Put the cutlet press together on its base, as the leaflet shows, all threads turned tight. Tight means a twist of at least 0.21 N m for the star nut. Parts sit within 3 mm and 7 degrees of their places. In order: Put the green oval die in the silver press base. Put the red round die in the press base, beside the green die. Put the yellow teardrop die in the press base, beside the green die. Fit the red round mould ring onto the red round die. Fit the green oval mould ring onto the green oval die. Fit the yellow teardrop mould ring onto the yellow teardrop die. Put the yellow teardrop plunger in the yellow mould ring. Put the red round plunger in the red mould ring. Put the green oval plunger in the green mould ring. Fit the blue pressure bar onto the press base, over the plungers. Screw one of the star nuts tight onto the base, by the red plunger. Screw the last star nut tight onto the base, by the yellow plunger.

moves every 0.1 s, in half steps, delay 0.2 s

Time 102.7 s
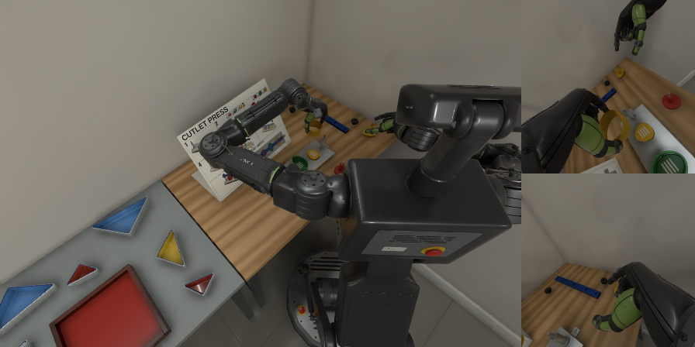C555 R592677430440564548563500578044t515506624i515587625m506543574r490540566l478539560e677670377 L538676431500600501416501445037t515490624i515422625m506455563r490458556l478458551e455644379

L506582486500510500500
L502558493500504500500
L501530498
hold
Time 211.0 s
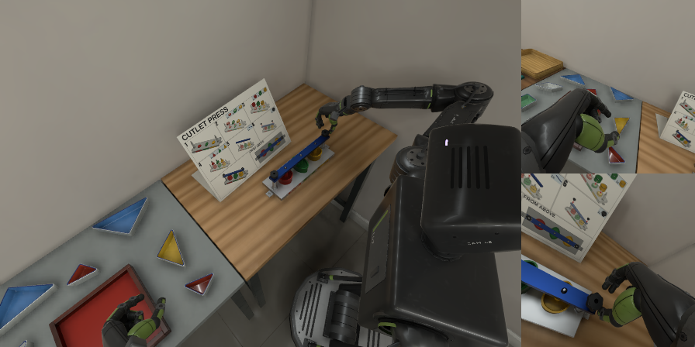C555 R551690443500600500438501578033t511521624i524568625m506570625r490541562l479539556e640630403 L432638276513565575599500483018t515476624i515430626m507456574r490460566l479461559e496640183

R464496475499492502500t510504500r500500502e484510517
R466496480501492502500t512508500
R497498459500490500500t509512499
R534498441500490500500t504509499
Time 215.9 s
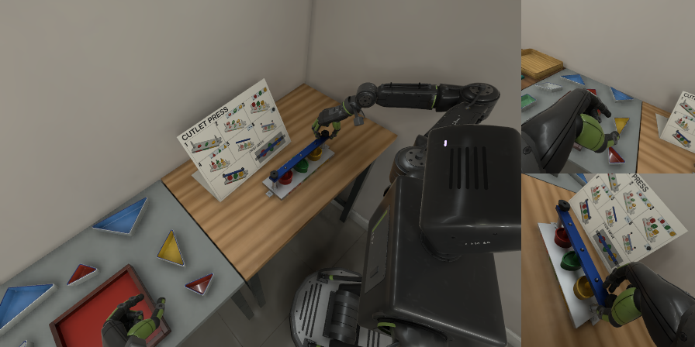C555 R550690432500600500402500521033t515523624i523571625m506571625r490540566l479539560e643630400 L432638276513564575599500483018t515476624i515430626m507456574r490460566l479461559e496640183

R522498498
R505498528
R503500549m499494499
R510500559m498492499
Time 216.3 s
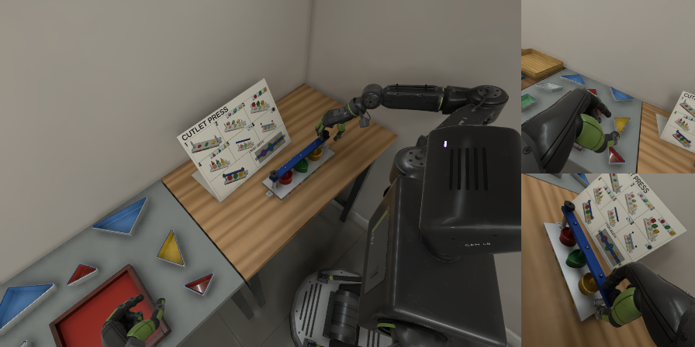C555 R554690430500600500402500521035t515523624i523571625m507575626r490540566l479539560e646629396 L432638276513564576599500483018t515476624i515430626m507456574r490460566l479461559e496640183

R522500552m498489498e495512505
R524500541i499495500m500492498e499514502
R482500524i499491499m500500499
R437498505i499491499m501503500
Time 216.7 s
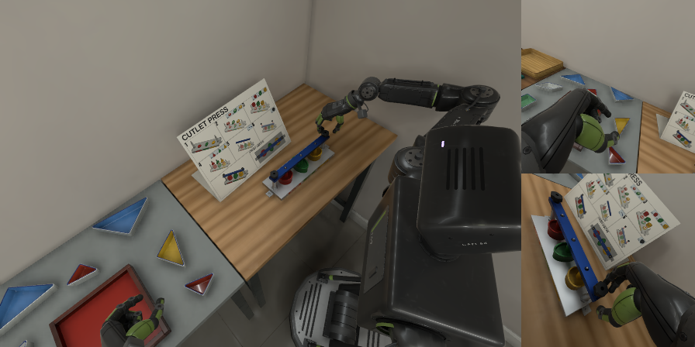C555 R555690441500600500402500521036t515523624i524578626m506569625r490540566l479539560e643631399 L431639276513564575599500483018t515476624i515430626m507456574r490460566l479461559e496640183

R449498487i500498500
R487498475i500501500m500502501
R501498465
R497498457t505502500
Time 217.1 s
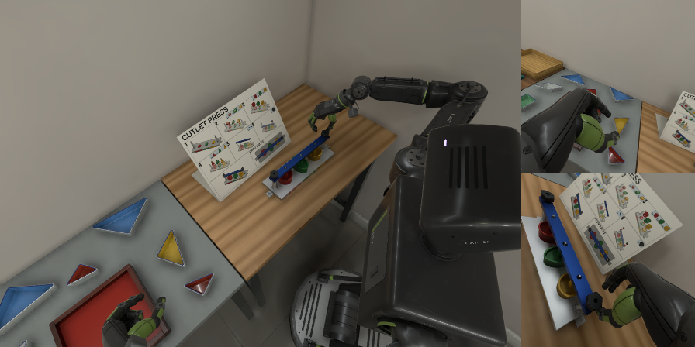C555 R548691442500600500402500521033t512521624i523569625m507570625r490540566l479539560e638631405 L431638277513565575599500483018t515476624i515430626m507456574r490460566l479461559e496640183

R485498459t509504500i500501500
R482496465t511508500
R518496466t508512500
R558500470t504510499e551500445
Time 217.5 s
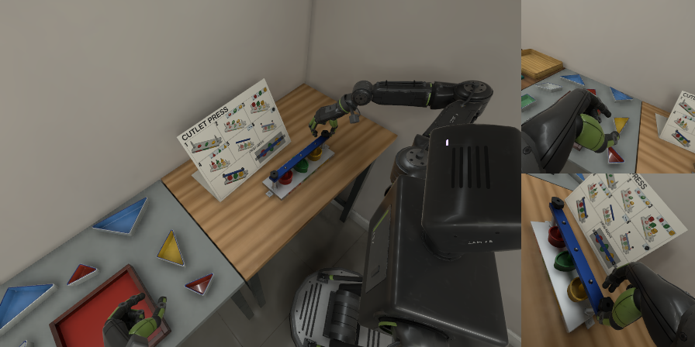C555 R547691435500600500402500521040t514515625i524570625m506571625r490540566l479539560e639630403 L432638276513564575599500483018t515476624i515430626m507456574r490460566l479461559e496640183

R548500495t498501500
R515498525t497498500
R504500546t496496500m500495499
R509500558t498498500m499493498
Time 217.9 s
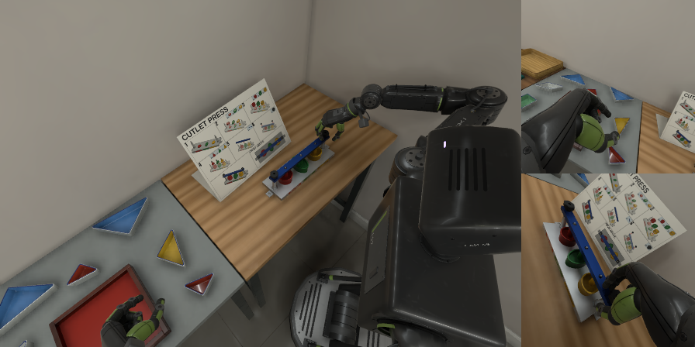C555 R553690431500600500402500521032t518526624i524571625m507576626r490540566l479539560e645630397 L432638276513564576599500483018t515476624i515430626m507456574r490460566l479461559e496640183

R522502552m498490497
R524502541i499495500m499492498
R482500524i498491499m500499500
R438498507i499491499m500502501
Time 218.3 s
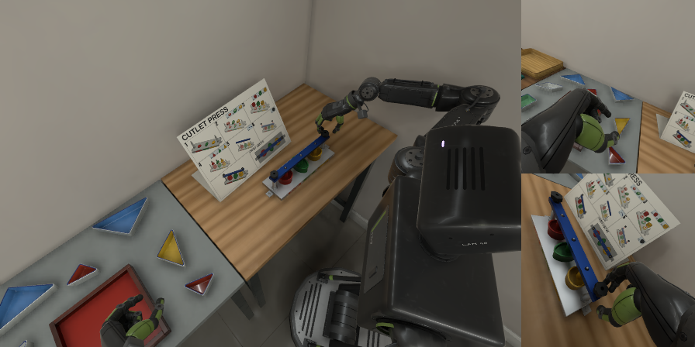C555 R555690441500600500402500521036t515523624i525578626m506569624r490540566l479539560e643631399 L431638276513564575599500483018t515476624i515430626m507456574r490460566l479461559e496640183

R447498489i500497499
R485498475i500501500
R501498465
R497498457t505501500e510502491
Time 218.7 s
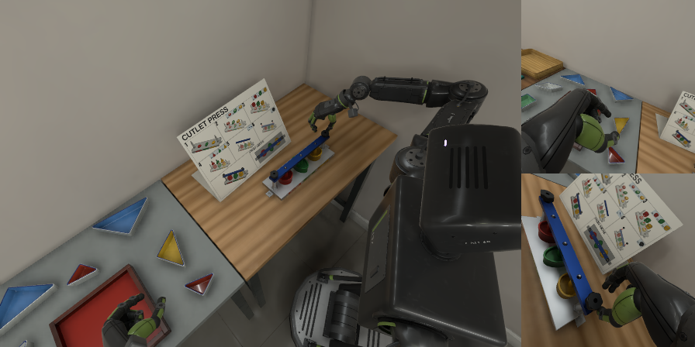C555 R548691442500600500402500521033t512522624i523569625m506570625r490540566l479539560e638631405 L432638277513565575599500483018t515476624i515430626m507456574r490460566l479461559e496640183

R486498458498500501500t509503500
R482498464t511508500
R517498464t509511500
R558498470t505510499
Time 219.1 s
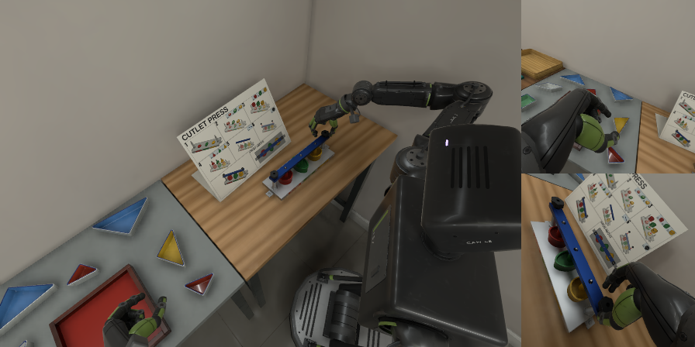C555 R547691435500600500402500521040t513515625i523570625m506570625r490540566l479539560e640630403 L432638276513565575599500483018t515476624i515430626m507456574r490460566l479461559e496640183

R548498495t499502500
R515498525t497498500
R505500548t496497500
R510502559m499493498
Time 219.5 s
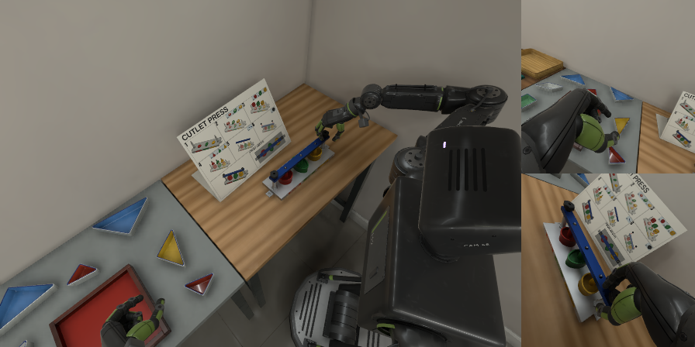C555 R553690430500600500402500521032t518526624i523570625m507575626r490540566l479539560e645629397 L432638276513564576599500483018t515476624i515430626m507456574r490460566l479461559e496640183

R521502552t499499500m499490498
R524500541m500492498
R482500524i499491499m500499500e478508525
R437498505i500491499m500502500e456506545
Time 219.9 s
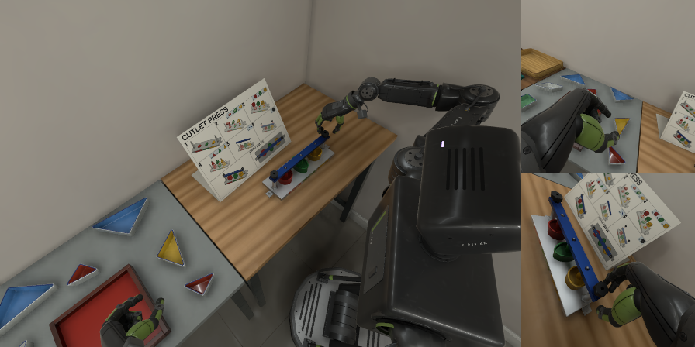C555 R555691441500600500402500521036t515523624i524578626m506569625r490540566l479539560e643631399 L431638276513564575599500483018t515476624i515430626m507456574r490460566l479461559e496640183

R447498489i500498500m500503501
R487498475i500501500
R501498465
R497498457
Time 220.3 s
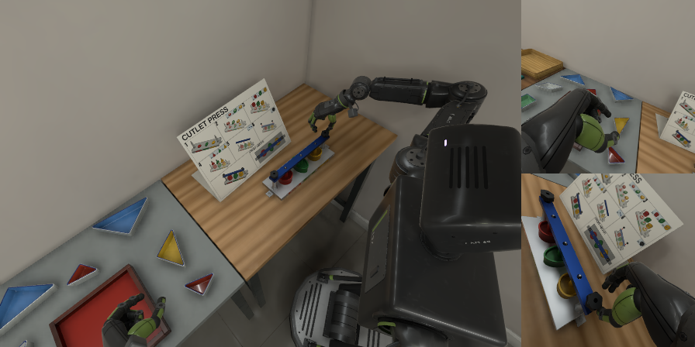C555 R548691442500600500402501521033t513521624i524569625m506570625r490540566l479539560e638631405 L432638277513565575599500483018t515476624i515430626m507456574r490460566l479461559e496640183

R485496459t508504500
R482496465t510508500
R518498466t508511500
R558498470t504510499
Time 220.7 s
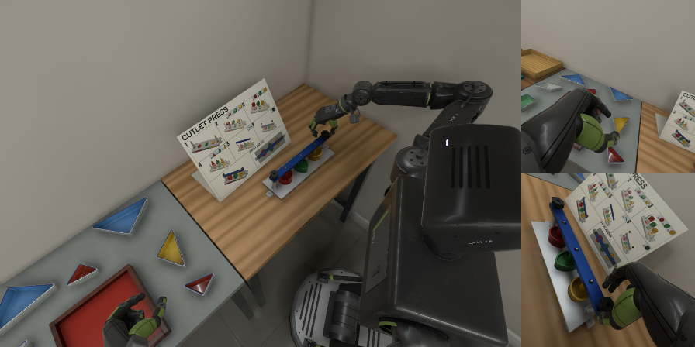C555 R547691434500600500402500521040t513515625i524570625m506571625r490540566l479539560e639630404 L432638276513564575599500483018t515476624i515430626m507456574r490460566l479461559e496640183

R546498496t499502500
R513498525t497498500
R505500548m499496499e488518516
R512500559m498493498e492514510
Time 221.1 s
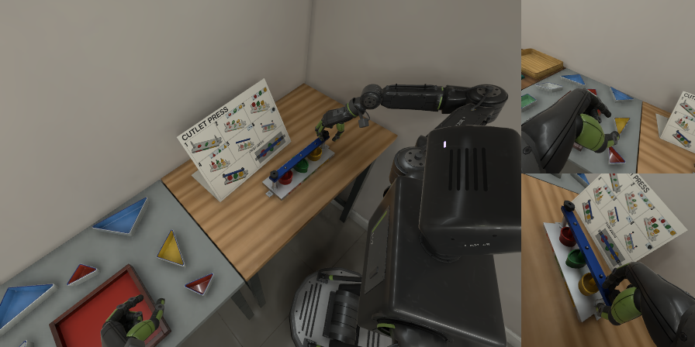C555 R553691430500600500402500521031t518526624i524570625m507575626r490540566l479539560e645629397 L431638276513564575599500483018t515476624i515430626m507456574r490460566l479461559e496640183

R521502552m498490497e495506505
R527502545m499492498e502504499
R504498528i498490499m500499500e492508510
R476498513i499490499m500502501e476500525
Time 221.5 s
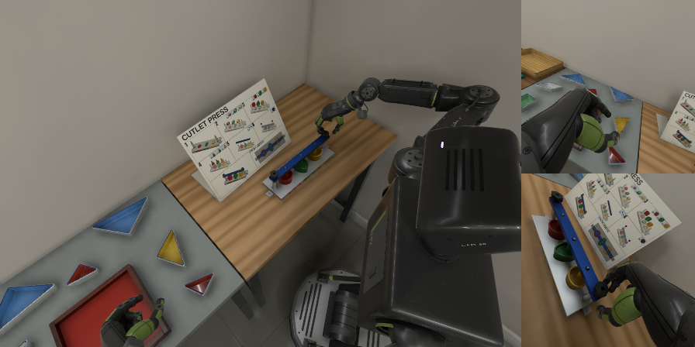C555 R555691441500600500402500521035t515523624i525578626m506569624r490540566l479539560e643631399 L431639276513564575599500483018t515476624i515430626m507456574r490460566l479461559e496641183

R472498505i500497500e482498519
Ri500501500
hold
Ri500502500
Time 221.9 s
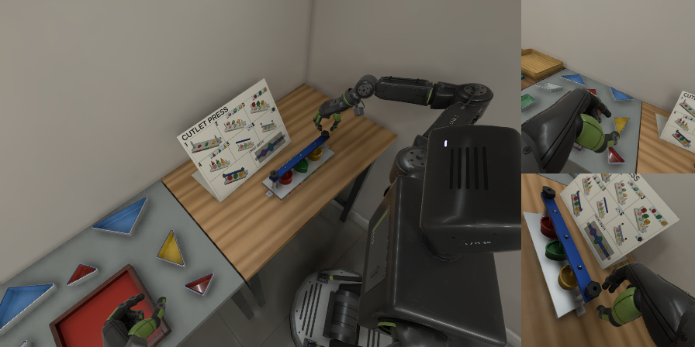C555 R553691444500600500402500521031t515523624i523568625m506570625r490540566l479539560e640632403 L432638276513565575599500483018t515476624i515430626m507456574r490460566l479461559e496640183

R501498498500498500500
R499498490500488500500
R497498482500478500500
R496498478502474499500
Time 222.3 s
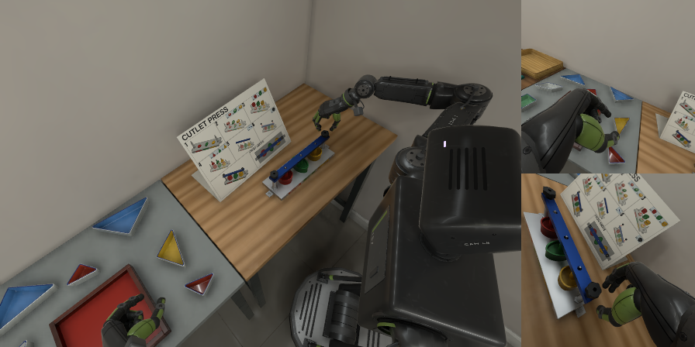C555 R552691443500600500402500520032t515523624i524571625m506570625r490540566l479539560e640632403 L432638276513564575599500483018t515476624i515430626m507456574r490460566l479461559e496640183

R496500478502474499500
R496500476500474500500
R496500478500474500500
R496498486500484500500
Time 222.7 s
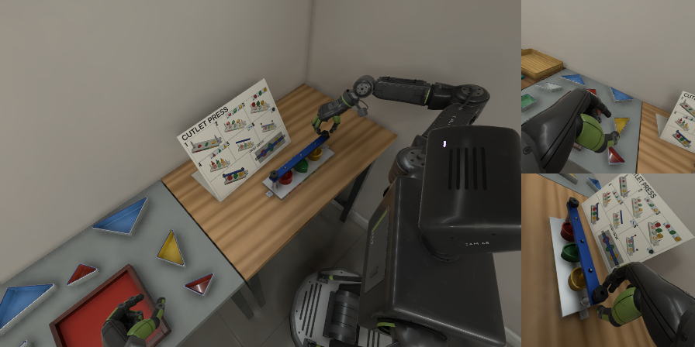C555 R551691439500600500400500500032t515523624i524571625m506570625r490540566l479539560e640633403 L432638276513564575599500483018t515476624i515430626m507456574r490460566l479461559e496640183

hold
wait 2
Rt500505500i500496500m500495500
hold
Rt499500500i500496500m500495500
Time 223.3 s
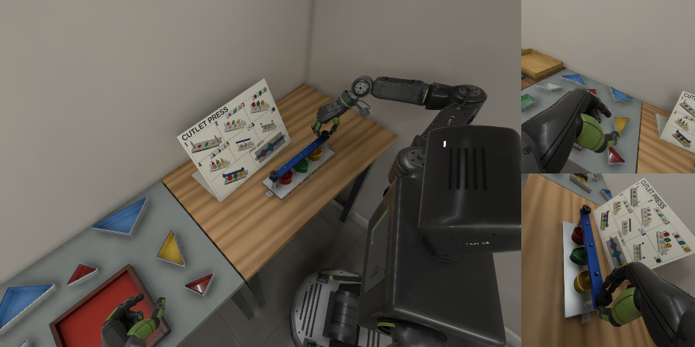C555 R551691437500600500400500491033t515523624i524571625m506570625r490540566l479539560e639634404 L432638276513564575599500483018t515476624i515430626m507456574r490460566l479461559e496640183

Rt500499500i500496500m500495500
Ri500496500m501500500
Rt500502500i500501500m500499500
Rt501515496i499496498m500494497r500500499l500500499
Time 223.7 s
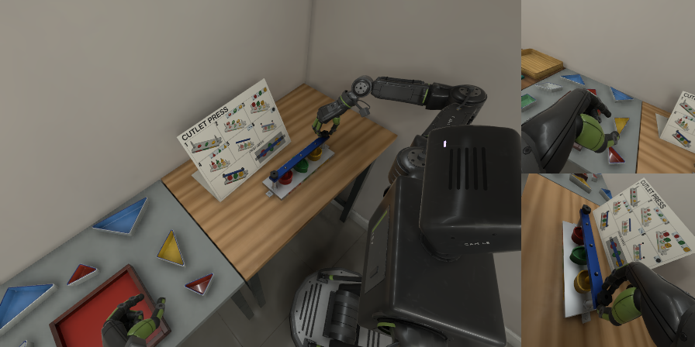C555 R551691437500600500400500491028t515524625i524567625m506566626r490540566l479539560e639634404 L432638276513564575599500483018t515476624i515430626m507456574r490460566l479461559e496640183

Rt502528492i498490497m499487495r500500497l500500497
Ri499488497l501500497
Ri499488497r500500497
Rt502524492r500500497l501501497
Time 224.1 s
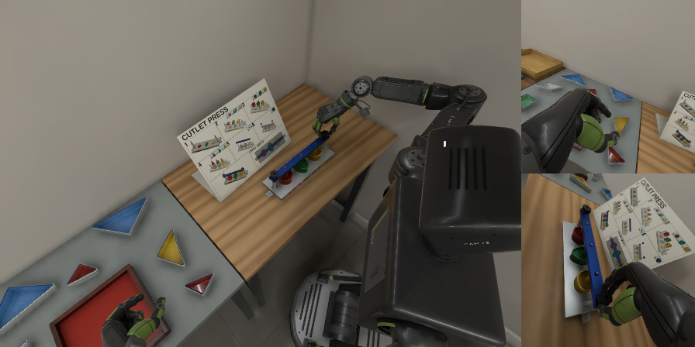C555 R551691437500600500400500491024t515526624i523566625m506565625r490540564l479539558e639634404 L432638276513564575599500483018t515476624i515430626m507456574r490460566l479461559e496640183

R499498498500502500500t502525492i498488496m500487495
R501498498500506500500t502526491r500500497
R501498498500510500500i498487496r500500497l500500498
R499498498500516500500t503527490m500487494l500500498
R499498498501522502500m500486494r499501497l500500498
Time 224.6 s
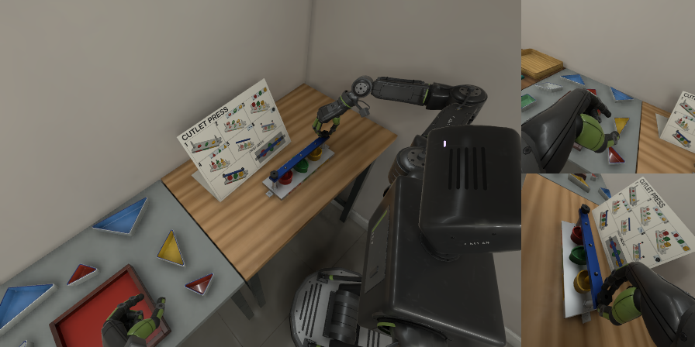C555 R551691437500600500400500492023t515526624i524565625m505564625r491540561l479540555e639634404 L432638276513564575599500483018t515476624i515430626m507456574r490460566l479461559e496640183

R499498498501526502500l500501498
R499498498500530500500t503524492i498489497m500488495
R500498500500532500500t505527491i498488496m500486494r500501499l500501499
R500498500498534501500t507530489i497487495m500484493l500501499e506488492
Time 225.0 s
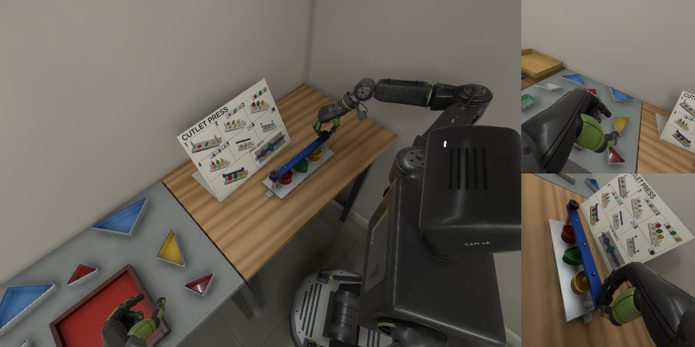C555 R551691437500600500400500508023t513527624i524564625m506565625r490541557l479540552e641632402 L432638276513564575599500483018t515476624i515430626m507456574r490460566l479461559e496640183

R500498500498534501500t509534487i497485495m499482492r500501499
R500498500500532500500r500501499
R500498500500534500500t511534487i497486495r500501499
R502498499500534500500t511534486
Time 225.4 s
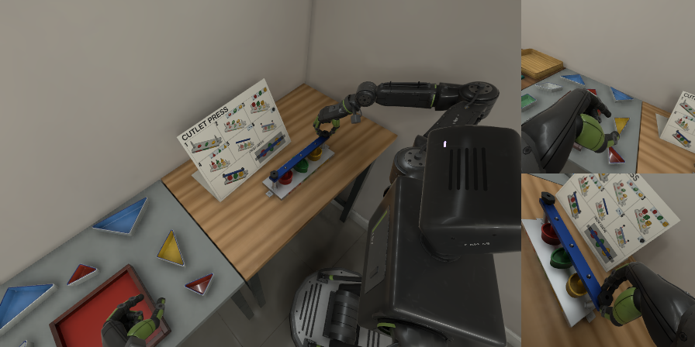C555 R551691437500600500405500533022t511527624i524563625m507565625r490542556l478542551e642629401 L432638276513564575599500483018t515476624i515430626m507456574r490460566l479461559e496640183

R502498499498534501500
R500498500498534499500
R500498500499530498500
R502498499500520500500t513533486
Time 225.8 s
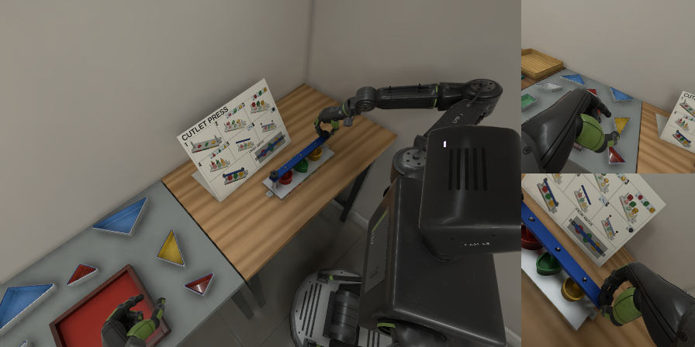C555 R551691437500600500416500554022t510527624i524563625m506565625r490543556l478542550e642626400 L432638276513564575599500483018t515476624i515430626m507456574r490460566l479461559e496640183

R502498499500514500500
R502498499500514500500
R502498499500514500500
R502498499500498500500t514533486i497485494m499481491
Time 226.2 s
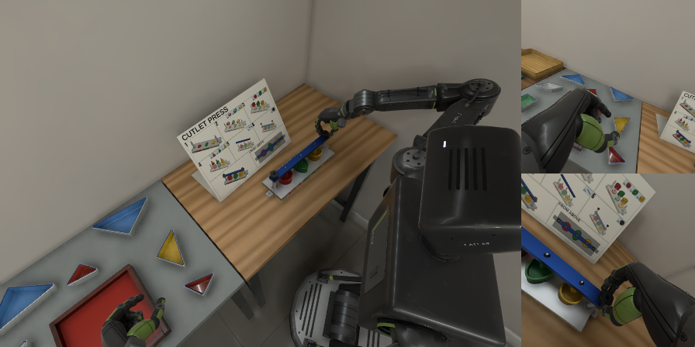C555 R551691437500600500426500567021t510528624i524563625m506565626r490543556l478542550e641627401 L432638276513564575599500483018t515476624i515430626m507456574r490460566l479461559e496640183

hold
hold
hold
hold
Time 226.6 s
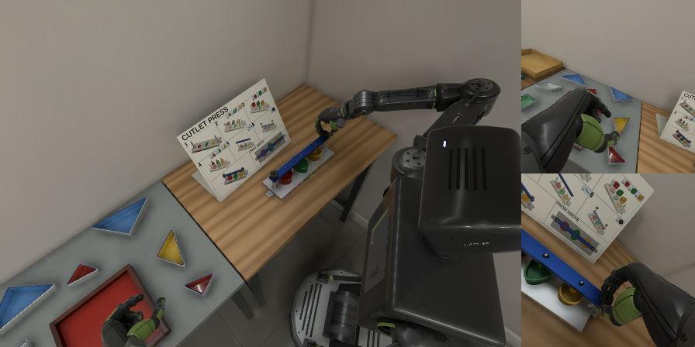C555 R551691437500600501426500568021t512528624i524563625m505565625r490543556l478542550e641627401 L432638276513564575599500483018t515476624i515430626m507456574r490460566l479461559e496640183

Rt511529489i497487495m501484493
Rt505512497i499494498m501493497
Rt500499500i500501500m500501500
Rt500497500i500503500m499502500
Rt500496500i500505500m499504500
Rt502490500i500511500m500510500r500500503l500498502
Rt502492500i499511500m501509499r500499503l500498505
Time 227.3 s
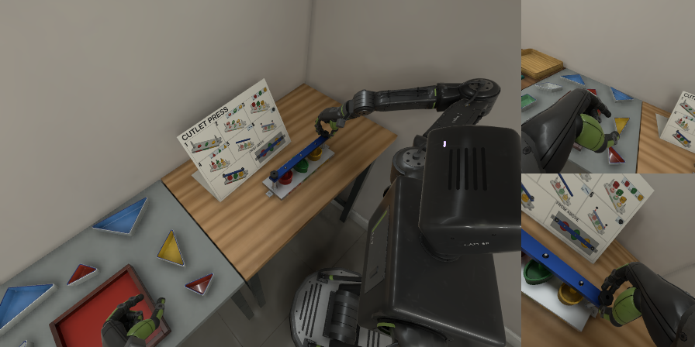C555 R551691437500600500427500568027t512525624i524566625m504568626r490543556l478542550e641626401 L432638276513564575599500483018t515476624i515430626m507456574r490460566l479461559e496640183

Rt502495500i499506500m502505499r500498507l500499504
Rm502501500r500499504l501499506
Rr500500504
R499496498r500500503l501499504
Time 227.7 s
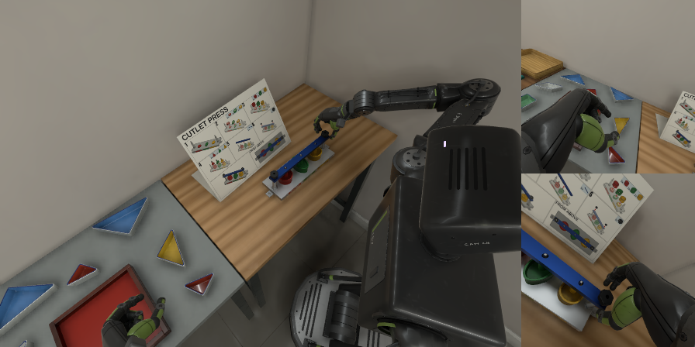C555 R551691437500600500427500568044t514517624i523576625m505576625r490541561l478540555e641627401 L432638276513564575599500483018t515476624i515430626m507456574r490460566l479461559e496640183

R497476497l500500502
R494454491499500502500r500500502
R480444472490496509500r500500502
R461444448481492515500r500499501e501508502
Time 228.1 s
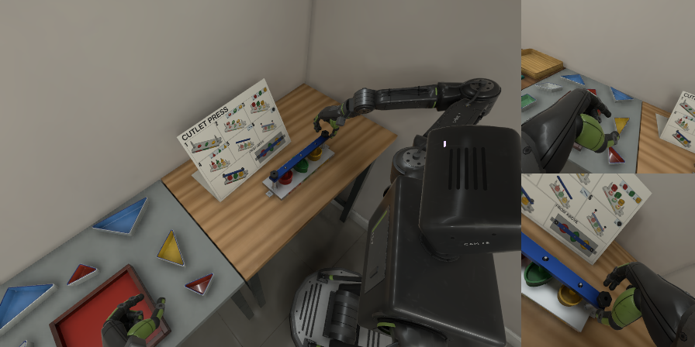C555 R550689436500600500427500568044t515517624i523576625m506576625r490541564l479539559e642626401 L432638276513564575599500483018t515476624i515430626m507456574r490460566l479461559e496640183

R447454434475492521500e494516510
R441468429473492522500e486520518
R441478429471490522500
R441486429471490522500
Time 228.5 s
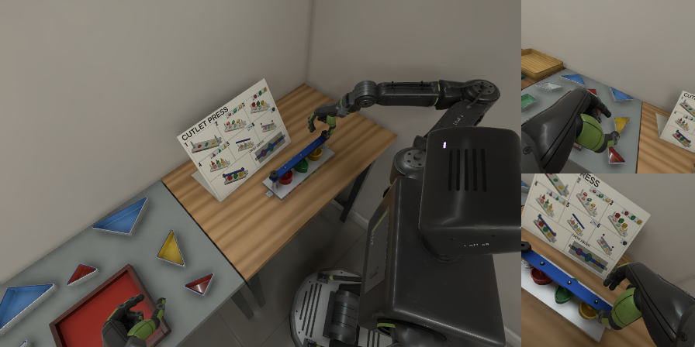C555 R540677424487598485424500565044t515517624i523576625m506576625r490540566l479539559e641628401 L432638276513564575599500483018t515476624i515430626m507456574r490460566l479461559e496641183

R441490427471490522500
R441492427470490521500
R441496427470490521500
R441500429470492521500e458514530
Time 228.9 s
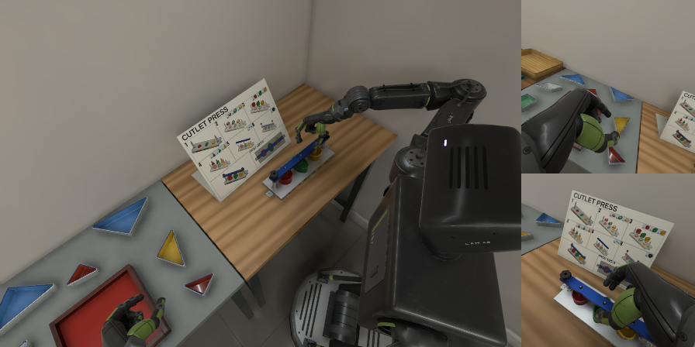C555 R526674408474589464419500559044t515517624i523576625m506576625r490540566l479539559e637630406 L432638276513564575599500483018t515476624i515430626m507456574r490460566l479461559e496640183

R441504429470492521500e457518532
R441506429470490519500
R451508443475492515500
R469514461482496511500
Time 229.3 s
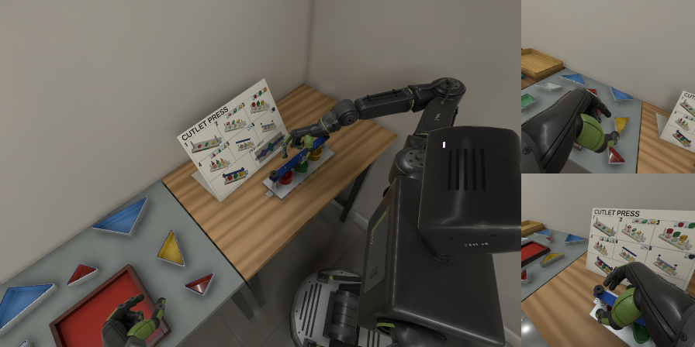C555 R512674391464574443415500553044t515517624i523576625m506576625r490540566l479539559e628633413 L432638276513564575599500483018t515476624i515430626m507456574r490460566l479461559e496641183

R485508477489498507500
hold
hold
hold
